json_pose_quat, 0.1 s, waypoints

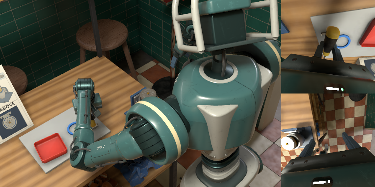R 447 -298 194, 28 3 -96, 8 -100 0, 90. L 542 150 83, 19 -5 -98, 36 93 2, 28. Base. Camera -403 612 1172, 57 -45 -69, -66 -75 -5
{"right": {"position": [0.447, -0.298, 0.194], "rotation": [0.007, -0.989, -0.040, -0.141], "gripper": 0.090}, "left": {"position": [0.542, 0.150, 0.083], "rotation": [0.096, 0.182, 0.979, -0.005], "gripper": 0.028}, "base": [0.000, 0.000, 0.000]}

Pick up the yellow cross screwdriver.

{"right": {"rotation": [0.009, -0.989, -0.041, -0.139]}, "left": {"position": [0.544, 0.146, 0.082], "rotation": [0.088, 0.071, 0.994, -0.003], "gripper": 0.000}, "base": [0.001, -0.001, 0.000]}
